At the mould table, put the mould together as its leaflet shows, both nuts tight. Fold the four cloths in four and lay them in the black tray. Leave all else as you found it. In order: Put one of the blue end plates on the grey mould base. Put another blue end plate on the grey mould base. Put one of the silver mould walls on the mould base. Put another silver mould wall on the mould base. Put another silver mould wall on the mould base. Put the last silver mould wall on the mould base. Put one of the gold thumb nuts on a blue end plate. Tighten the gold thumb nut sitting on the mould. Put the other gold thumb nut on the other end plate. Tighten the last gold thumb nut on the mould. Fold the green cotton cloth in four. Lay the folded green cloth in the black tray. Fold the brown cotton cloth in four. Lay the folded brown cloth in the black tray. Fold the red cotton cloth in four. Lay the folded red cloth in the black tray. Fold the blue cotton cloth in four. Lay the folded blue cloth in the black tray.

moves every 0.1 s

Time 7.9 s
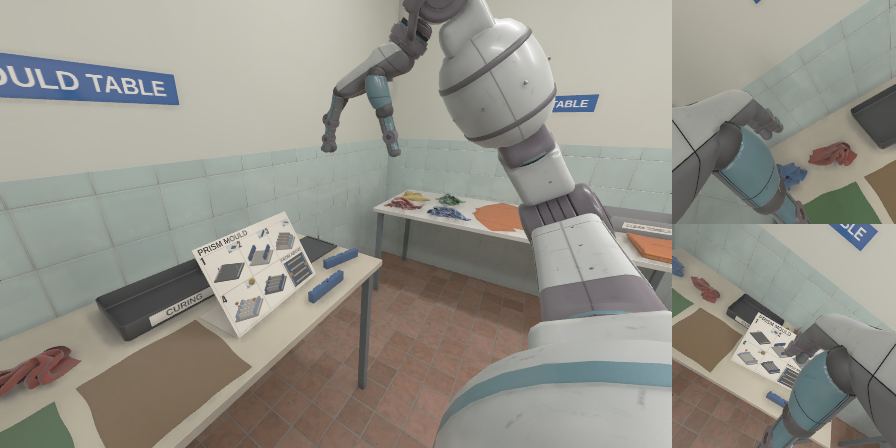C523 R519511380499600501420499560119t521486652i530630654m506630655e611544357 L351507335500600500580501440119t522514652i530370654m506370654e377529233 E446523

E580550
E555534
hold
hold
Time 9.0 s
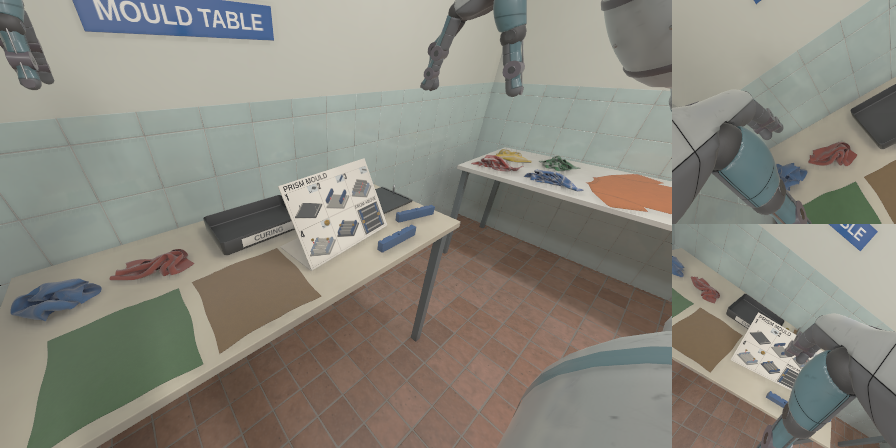C531 R556507371500600501437499577119t521486652i530630654m506630655e640540327 L382503368500600501563501423119t522514652i530370654m506370654e383525262 E460531

B501496500
B501494500
B501492500
B501491500
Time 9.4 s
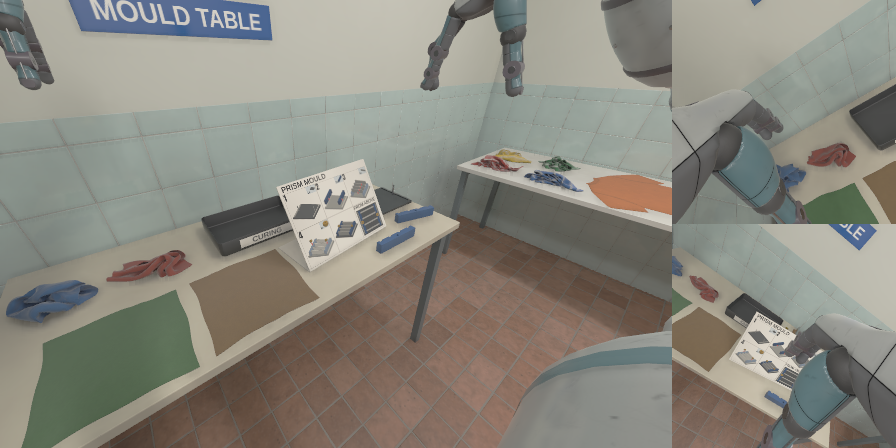C531 R556507371500600501437499577119t521486652i530630654m506630655e639540327 L382503368500600501563501423119t522514652i530370654m506370654e382525262 E460531

B502489500
B502487500
B503485500
B503484500
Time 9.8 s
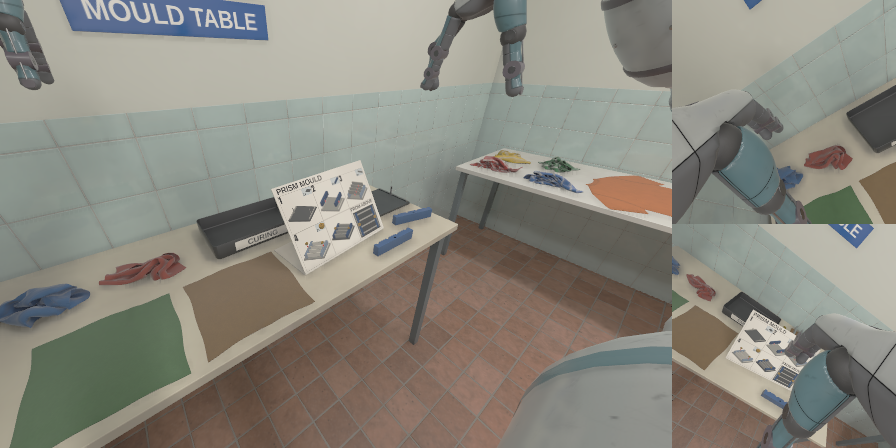C531 R556507371500600501437499577119t521486652i530630654m506630655e639540327 L382503368500600501563501423119t522514652i530370654m506370654e382525262 E460531

B503483500
B503481500
B503480500
B503478500
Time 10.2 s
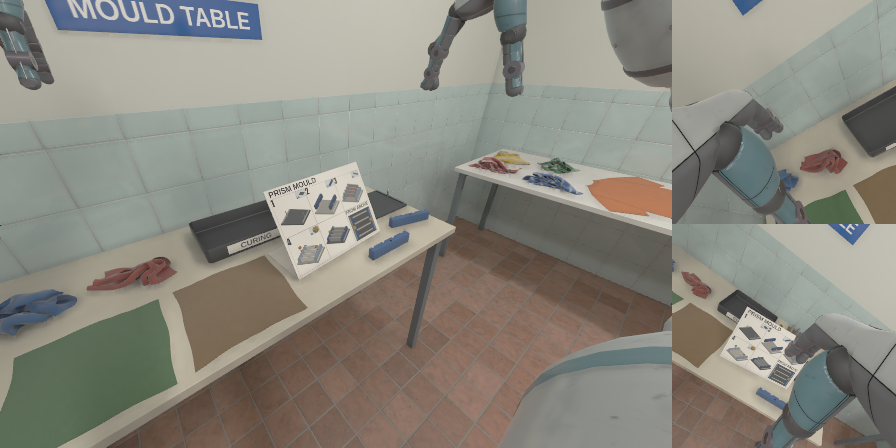C531 R556507371500600501437499577119t521486652i530630654m506630655e639540326 L382503368500600501563501423119t522514652i530370654m506370654e382525262 E460531

B504476500
B504475500
B504474500
B504472500
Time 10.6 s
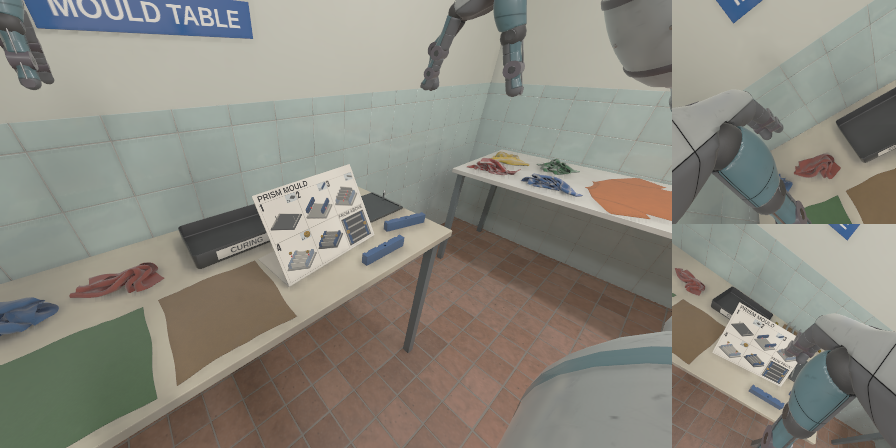C532 R556507371500600501437499577119t521486652i530630654m506630655e639540326 L382503368500600501563501423119t522514652i530370654m506370654e382525261 E460531

B505470500
R501500500 B505469499
B505469499
B505467500
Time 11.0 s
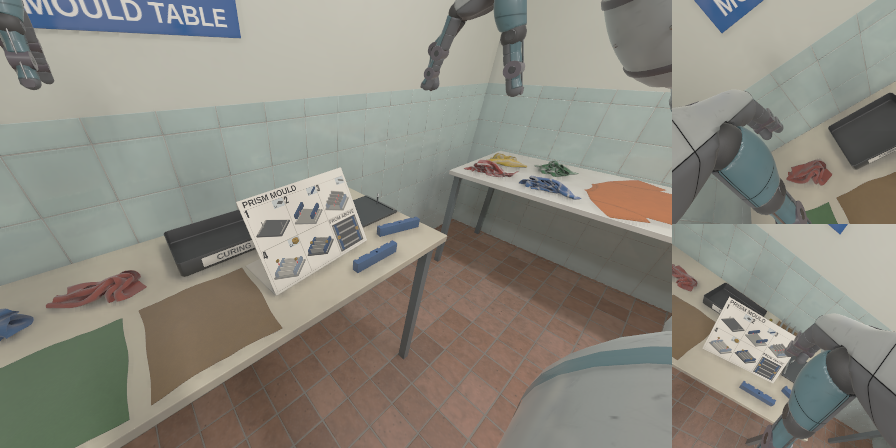C531 R556507371500600501437499577119t521486652i530630654m506630655e638540326 L382503368500600501563501423119t522514652i530370654m506370654e381525261 E460531

B506466500
B506465500
B506464500
B506463500
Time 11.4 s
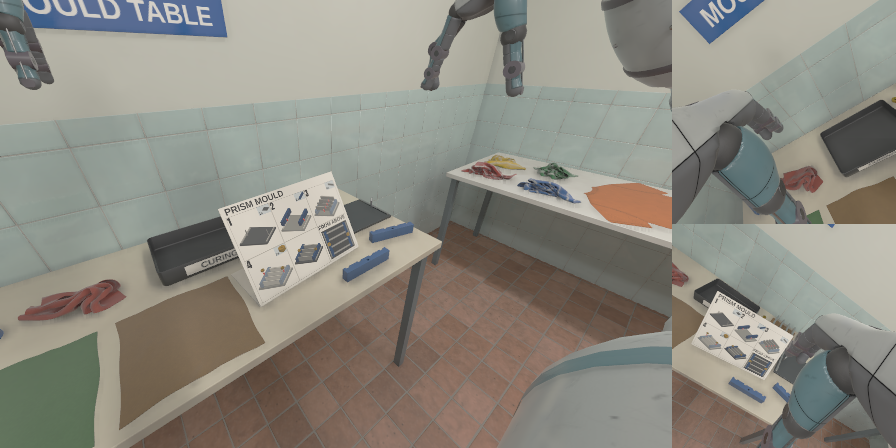C531 R556507371500600501437499577119t521486652i530630654m506630655e638540326 L382503368500600501563501423119t522514652i530370654m506370654e381525261 E460531

B506462500
B506461500
B506460500
B507459500
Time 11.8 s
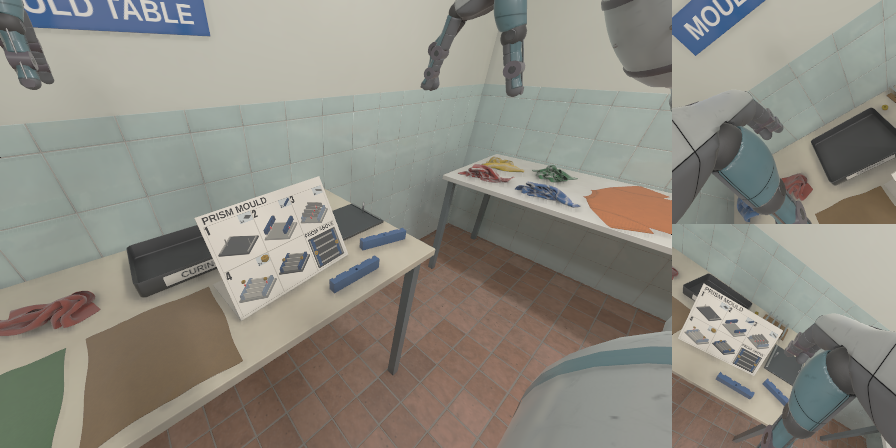C531 R556507371500600501437499577119t521486652i530630654m506630655e638540326 L382503368500600501563501423119t522514652i530370654m506370654e381525261 E460531

B507459500
B507458500
B506458499
B507457499
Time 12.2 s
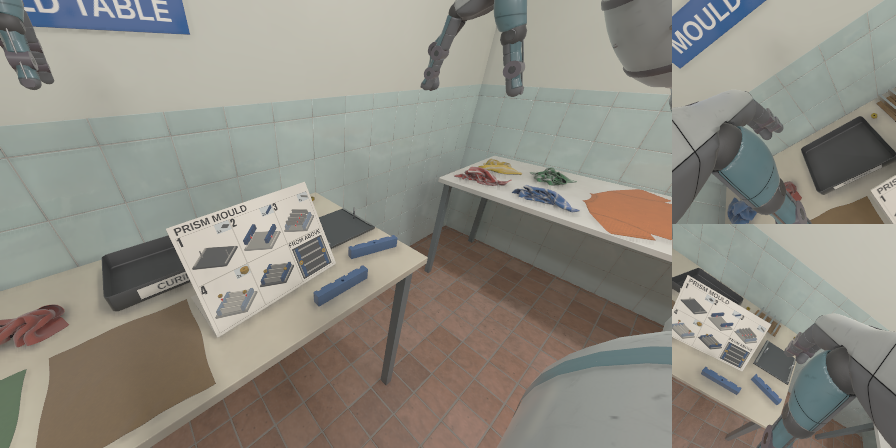C532 R556507371500600501437499577119t521486652i530630654m506630655e638540326 L382503368500600501563501423119t522514652i530370654m506370654e381525261 E460531

B507456500
B507456500
B507456500
B507456500
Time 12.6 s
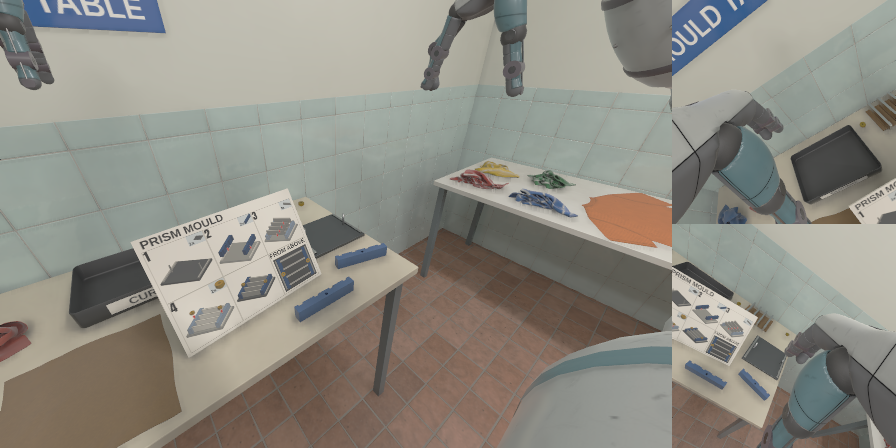C531 R556507371500600501437499577119t521486652i530630654m506630655e638540325 L382503368500600501563501423119t522514652i530370654m506370654e381525261 E460531

B507455500
B507455500
B507455500
B507455500
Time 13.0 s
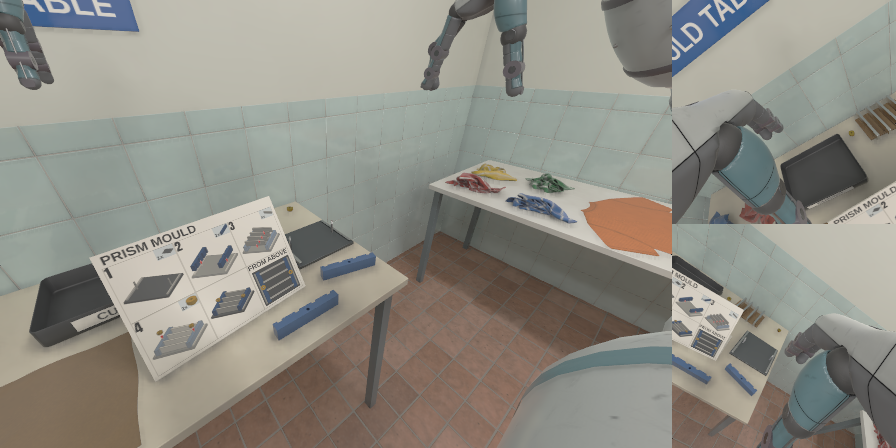C531 R556507371500600501437499577119t521486652i530630654m506630655e638540325 L382503368500600501563501423119t522514652i530370654m506370654e381525261 E460531

B507455500
B508456499
B508456500
B507456500
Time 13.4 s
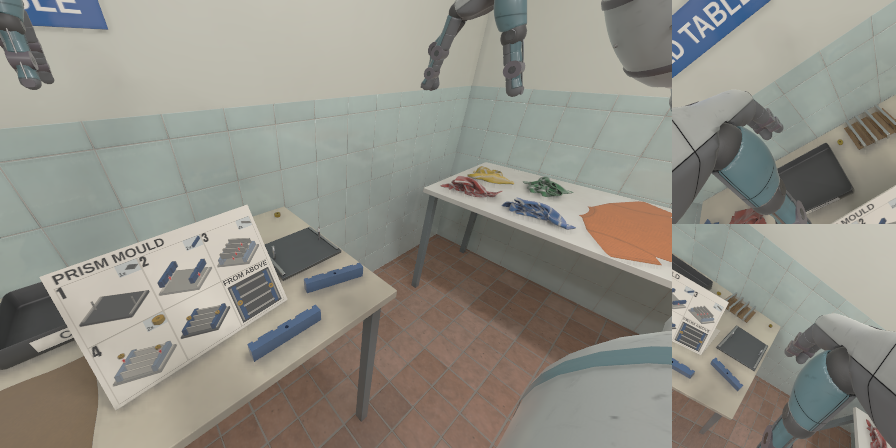C531 R556507371500600501437499577119t521486652i530630654m506630655e638540325 L382503368500600501563501423119t522514652i530370654m506370654e381525261 E460531

B507456500
B507457499
B507457499
B506457500
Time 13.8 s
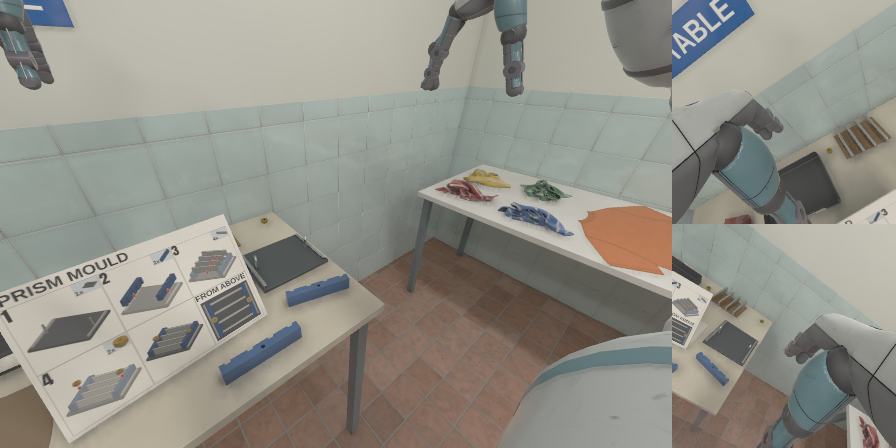C531 R556507371500600501437499577119t521486652i530630654m506630655e638540325 L382503368500600501563501423119t522514652i530370654m506370654e381525261 E460531

B506458500
B507459500
B507460500
B507461500
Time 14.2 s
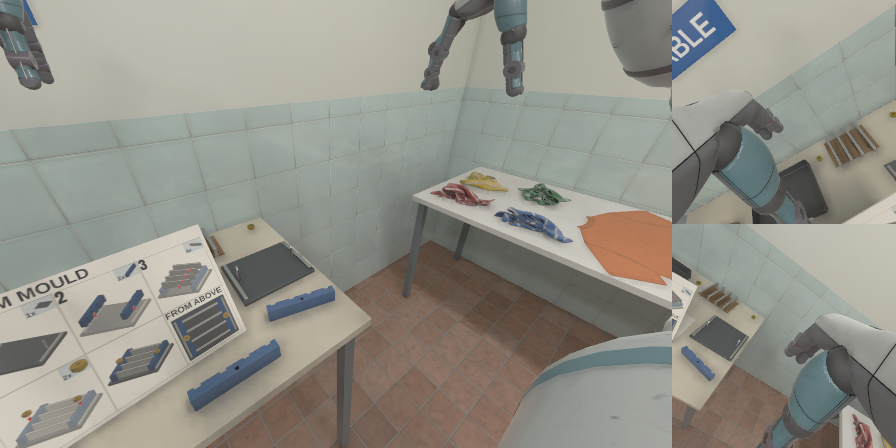C531 R556507371500600501437499577119t521486652i530630654m506630655e638540326 L382503368500600501563501423119t522514652i530370654m506370654e381525261 E460531

B506461500
B506462500
B506463500
B506464500
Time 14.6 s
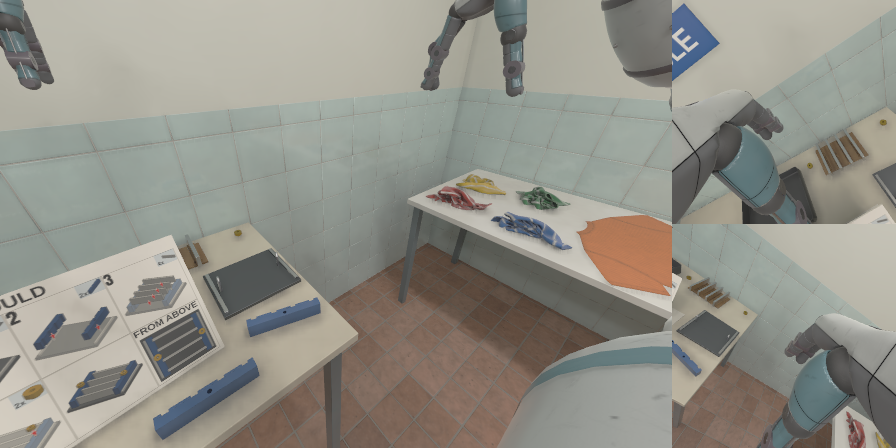C531 R556507371500600501437499577119t521486652i530630654m506630655e638540326 L382503368500600501563501423119t522514652i530370654m506370654e381525261 E460531

B505465500
B505466500
B505468500
B505469500
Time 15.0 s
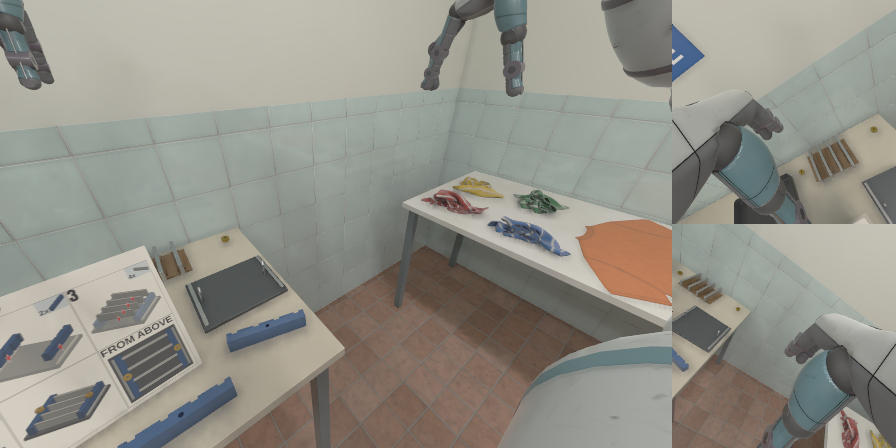C532 R556507371500600501437499577119t521486652i530630654m506630655e638540326 L382503368500600501563501423119t522514652i530370654m506370654e381525261 E460531

B505470500
B505471499
B505472499
B504474500
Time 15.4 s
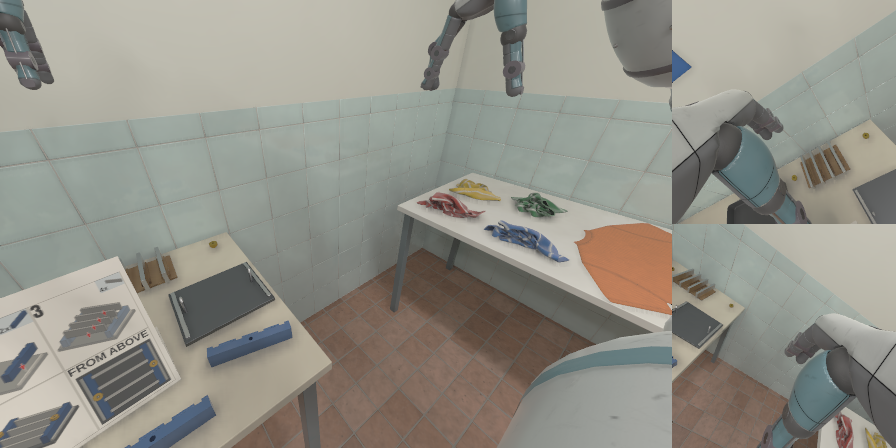C531 R556507371500600501437499577119t521486652i530630654m506630655e639540326 L382503368500600501563501423119t522514652i530370654m506370654e382525261 E460531

B504475500
B503477500
B503478500
B503480500
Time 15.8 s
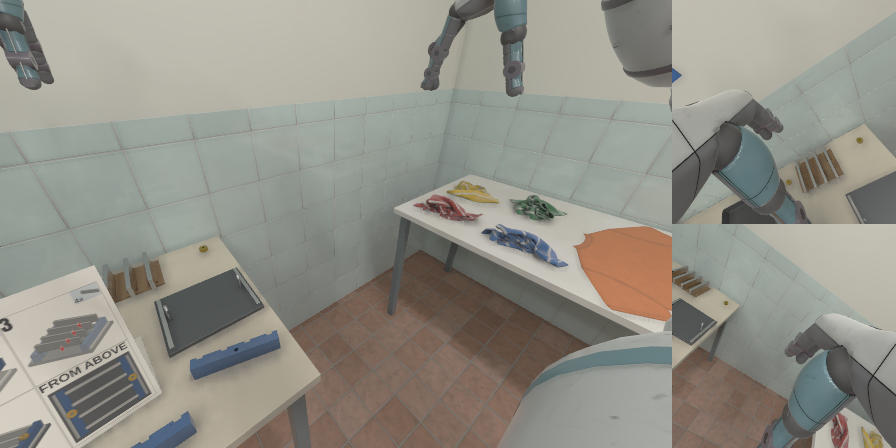C531 R556507371500600501437499577119t521486652i530630654m506630655e639540326 L382503368500600501563501423119t522514652i530370654m506370654e382525262 E460531

B503482500
B503483500
B503485500
B503486500
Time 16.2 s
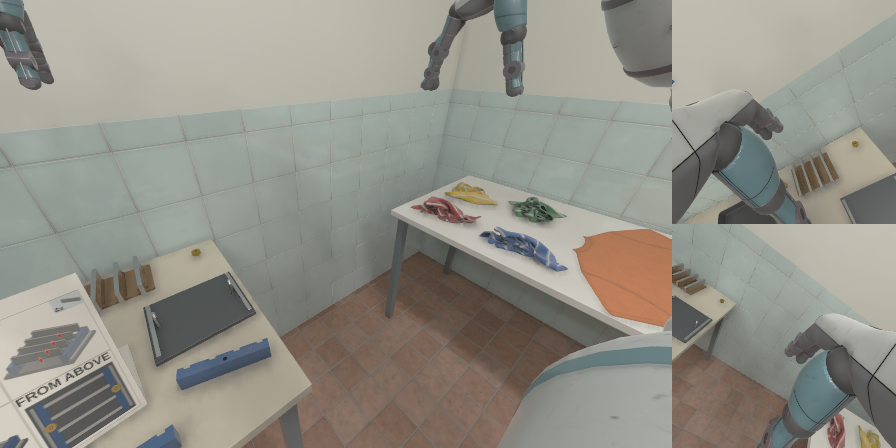C532 R556507371500600501437499577119t521486652i530630654m506630655e639540326 L382503368500600501563501423119t522514652i530370654m506370654e382525262 E460531

B502488500
B501489500
B501491500
B501493500
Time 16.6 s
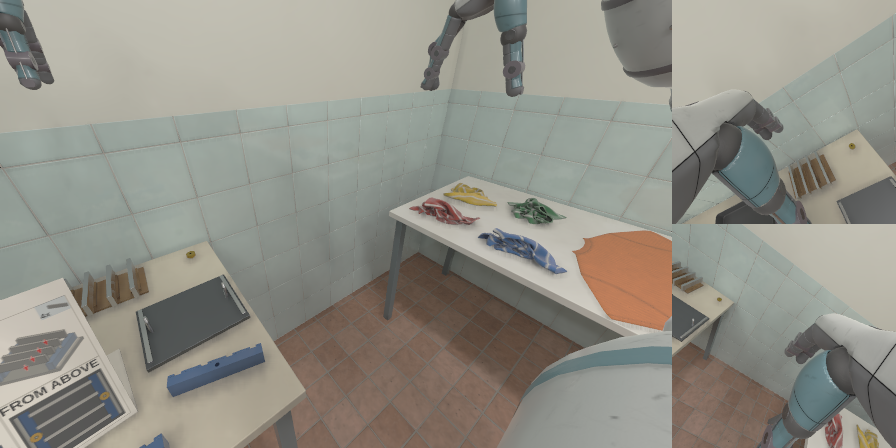C531 R556507371500600501437499577119t521486652i530630654m506630655e639540327 L382503368500600501563501423119t522514652i530370654m506370654e382525262 E460531

B501495500
B501497500
hold
hold
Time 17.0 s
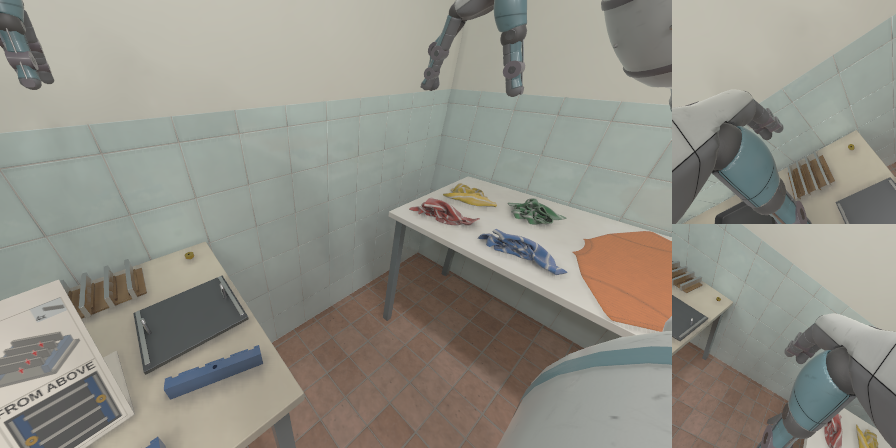C532 R556507371500600501437499577119t521486652i530630654m506630655e640540327 L382503368500600501563501423119t522514652i530370654m506370654e383525262 E460531

hold
hold
hold
hold
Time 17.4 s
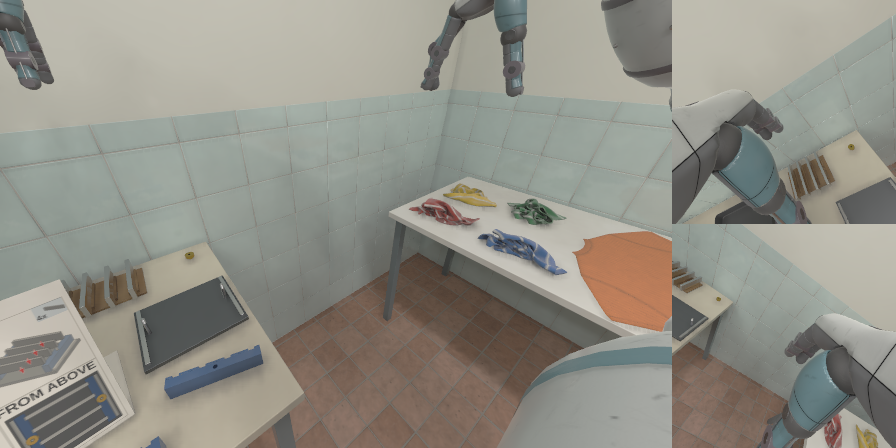C531 R556507371500600501437499577119t521486652i530630654m506630655e639540327 L382503368500600501563501423119t522514652i530370654m506370654e383525262 E460531

hold
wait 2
E503501
E520504
E551510
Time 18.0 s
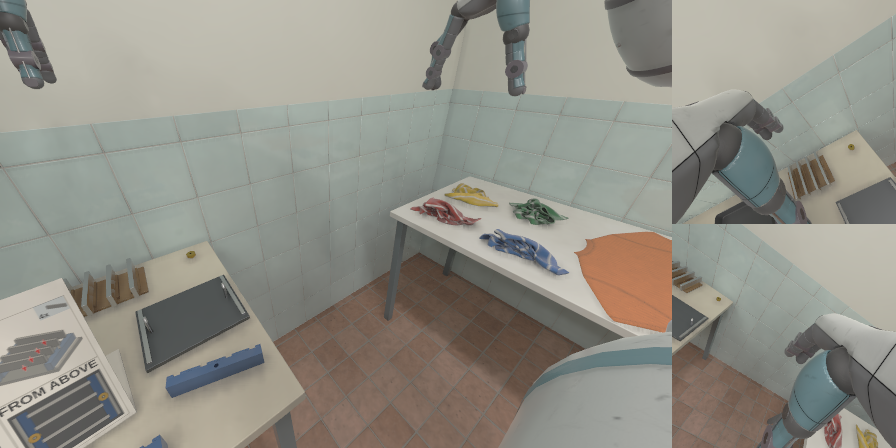C532 R558507371500600501438499578119t521486652i530630654m506630655e641540325 L384503369500600501562501422119t522514652i530370654m506370654e383525264 E461532

E586516
E613521
E623523
E613521
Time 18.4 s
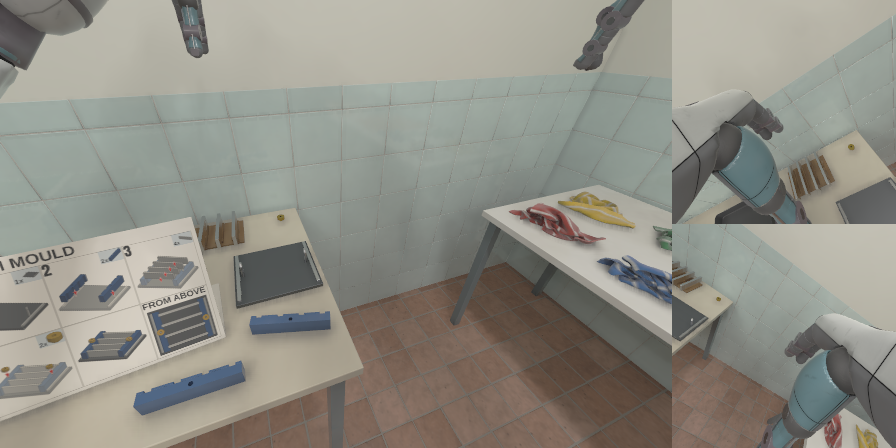C536 R608505338500600501472499596119t521486652i530630654m506630655e668538265 L446502403500600501528501404119t522514652i530370654m506370654e406523305 E483536

E585516
hold
hold
hold
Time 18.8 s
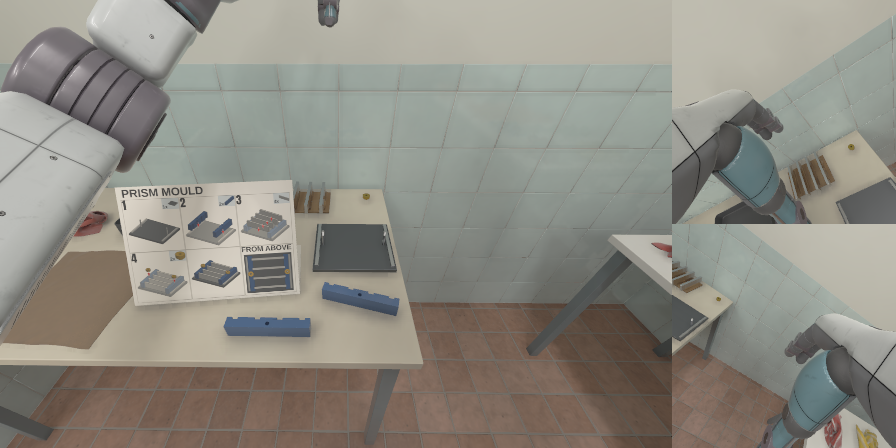C539 R635504303500600501500499600119t521486652i530630654m506630655e672537216 L499500411500600501500501400119t522514652i530370654m506370654e432522329 E500539

hold
hold
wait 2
E500507
E500529
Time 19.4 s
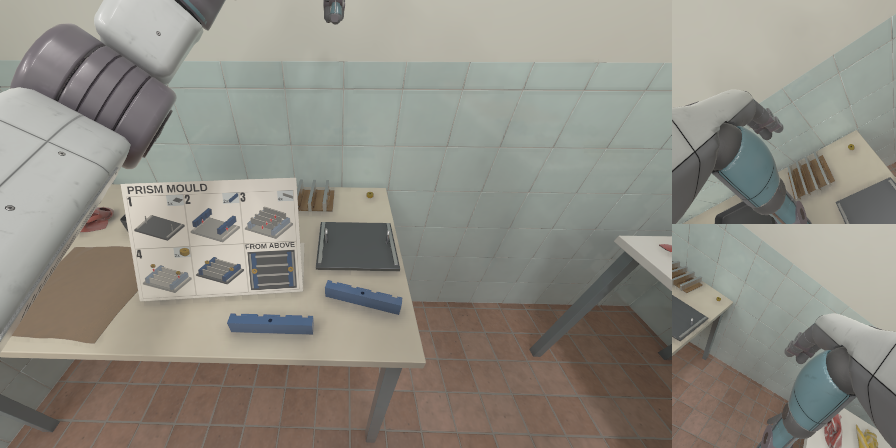C540 R636504302500600501501499600119t521486652i530630654m506630655e672537214 L500500411500600501499501400119t522514652i530370654m506370654e433521330 E500540

E500561
E500590
E500603
E500594
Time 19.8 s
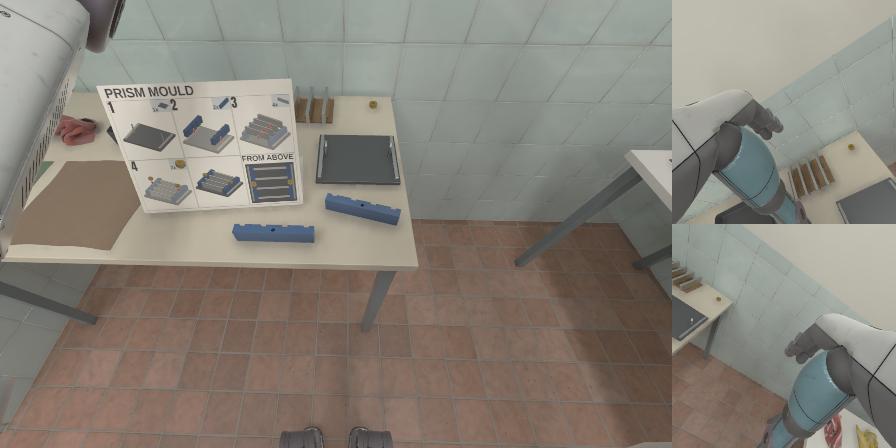C559 R636497307500600501501499600119t521486652i530630654m506630655e672529219 L500493416500600501499501400119t522514652i530370654m506370654e433514334 E500559

E500565
hold
hold
hold
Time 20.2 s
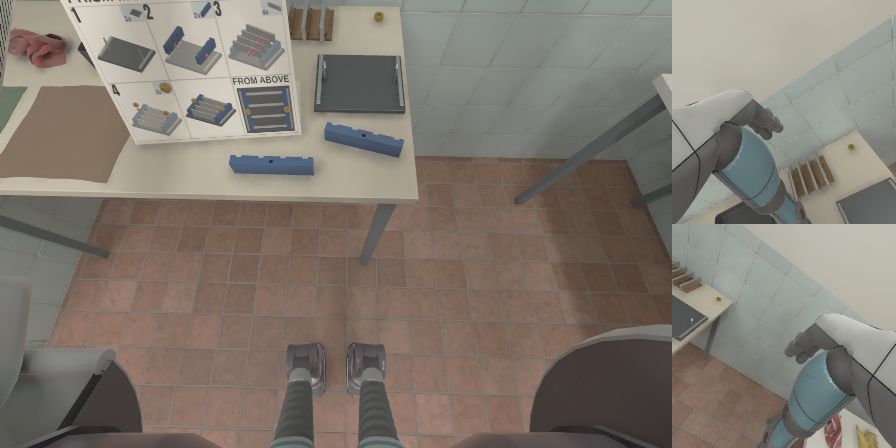C569 R636494310500600501501499600119t521486652i530630654m506630655e672527222 L500490419500600501499501400119t522514652i530370654m506370654e433511337 E500569

hold
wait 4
R501501500
R501503501
R502505501500501501500
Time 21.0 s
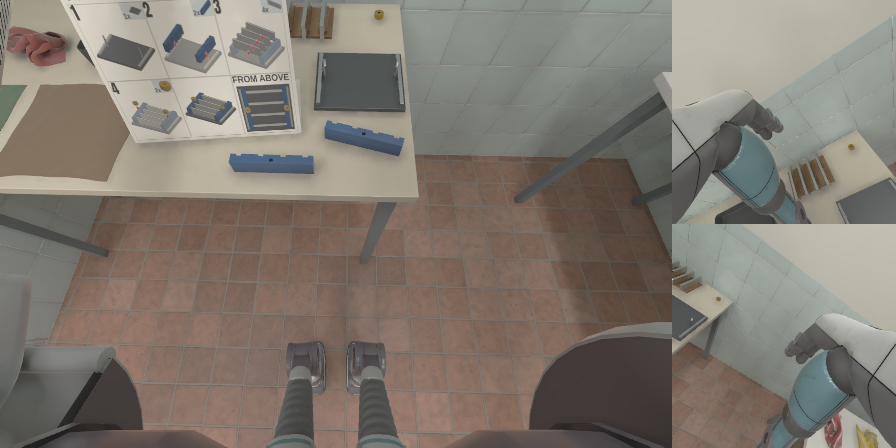C569 R636494310500600501501499600119t521486652i530630654m506630655e672527222 L500490419500600501499501400119t522514652i530370654m506370654e433511337 E500569

R503506501499502501500
R504507501499502502500
R504509502499502502500
R504511502499502502500
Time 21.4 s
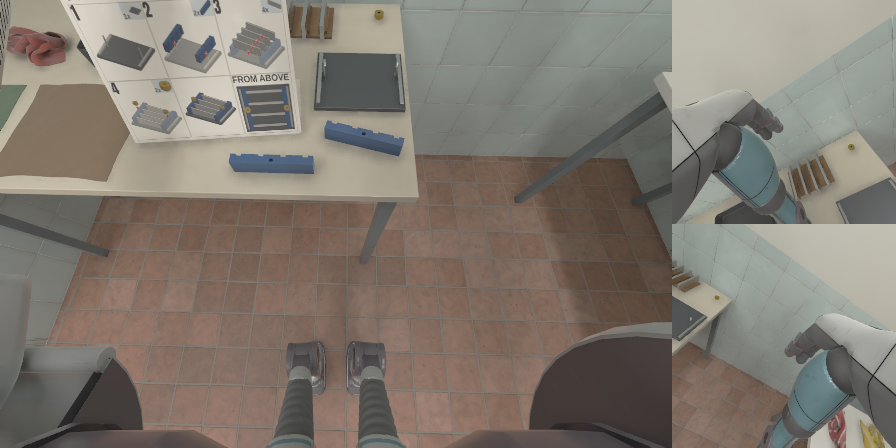C569 R638498311498600500504500600119t521486652i530630654m506630655e672529221 L500490419500600501499501400119t522514652i530370654m506370654e433511337 E500569

R504513503499503502500
R504514503499503502500
R505516504499503503500e500512499 Le501500500
R505518504498503503500e499514499
